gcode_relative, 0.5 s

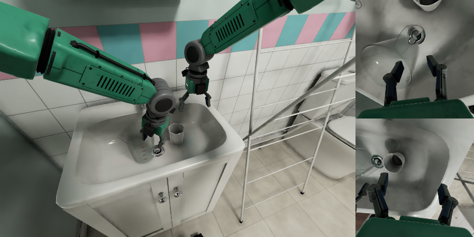R 562 -209 186, 0 0 -100, 0 -100 0, 104. L 483 -18 123, 15 19 -97, -60 -77 -24, 55. Base. Head -15 41. Camera 126 -23 543, 72 -19 -67, -25 -97 0

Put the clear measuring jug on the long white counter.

T2 G91 G1 X1.0 Y1.2 Z-9.4 A0.1 B0.1 C0.0 S15.2
